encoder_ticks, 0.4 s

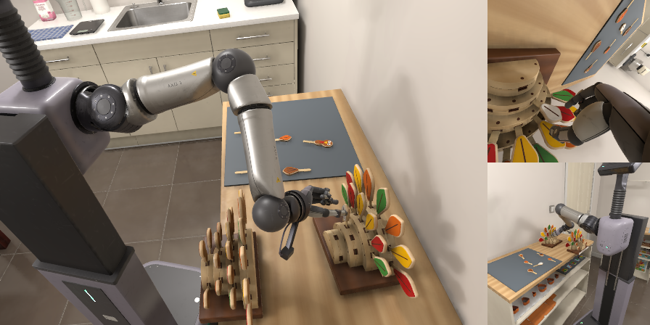R joints 140 66 -99 98 -59 95 -55, 33 -660 128, 24 -92 -32, 87 35 -35, 24, tips 12 14 104, 12 64 105, 5 36 62, -9 34 55. Torso joints 823. Base. Camera -463 -629 712, 70 25 -67, 24 -97 -11
3637,2797,918,3163,1375,3131,1425,24,12,14,104,12,64,105,5,36,62,-9,34,55,823,0,0,2048

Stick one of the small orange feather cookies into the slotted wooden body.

3592,2643,918,3301,1277,3104,1515,24,13,14,104,12,64,105,5,36,62,-9,34,55,825,0,0,2048
